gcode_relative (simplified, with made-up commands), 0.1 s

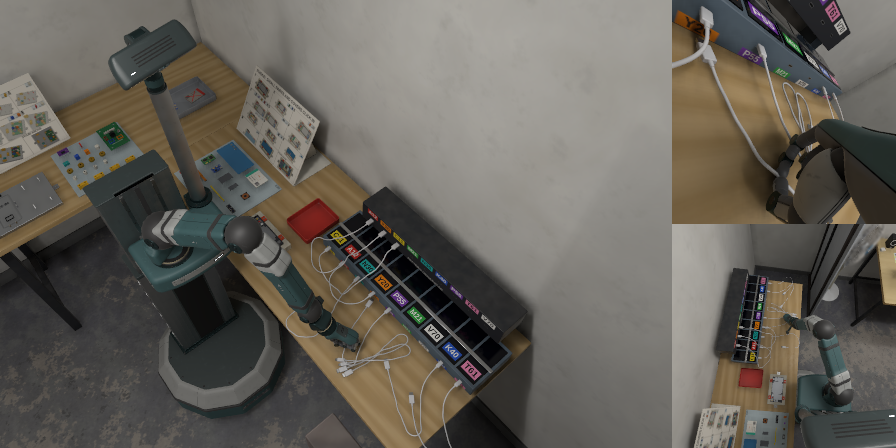R 576 278 -1, 9 -11 -99, 79 62 0, 0, tips 18 36 106, 22 49 107, 7 43 67. Base. Camera 1123 -144 1703, -46 34 -82, 63 78 -3

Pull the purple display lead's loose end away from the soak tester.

G91 G1 X-1.2 Y-1.5 Z9.0 A-1.0 B-0.8 C1.5 S0.0
M100 (thumb) -0.3 -1.1 0.5
M100 (index) 0.0 1.1 1.2
